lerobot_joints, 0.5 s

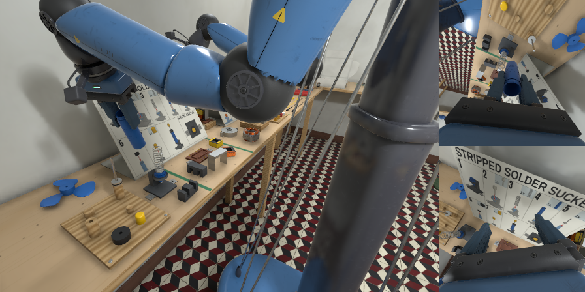R joints 25 -16 131 12 -82 150, 423 -327 269, 58 -4 -82, 8 -99 11, 94. L joints -21 14 97 23 -106 -74, 466 -26 239, -9 -37 -93, 98 -22 0, 33. Torso joints 845. Base. Camera 234 444 413, 2 -90 -44, -100 -3 2
{"right_j1.pos": 25.3, "right_j2.pos": -16.2, "right_j3.pos": 131.3, "right_j4.pos": 12.0, "right_j5.pos": -81.8, "right_j6.pos": 150.2, "right_grip.pos": 100, "left_j1.pos": -21.5, "left_j2.pos": 14.3, "left_j3.pos": 96.7, "left_j4.pos": 23.0, "left_j5.pos": -106.3, "left_j6.pos": -73.9, "left_grip.pos": 35, "t1.pos": 845.0, "forward.pos": 0.0, "left.pos": 0.0, "turn_left.pos": 0.0}

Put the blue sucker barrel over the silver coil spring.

{"right_j1.pos": 25.3, "right_j2.pos": -16.3, "right_j3.pos": 131.4, "right_j4.pos": 12.0, "right_j5.pos": -81.8, "right_j6.pos": 150.2, "right_grip.pos": 100, "left_j1.pos": -24.1, "left_j2.pos": 10.4, "left_j3.pos": 100.9, "left_j4.pos": 22.7, "left_j5.pos": -105.6, "left_j6.pos": -71.5, "left_grip.pos": 24, "t1.pos": 845.0, "forward.pos": 0.1, "left.pos": 0.1, "turn_left.pos": 0.0}
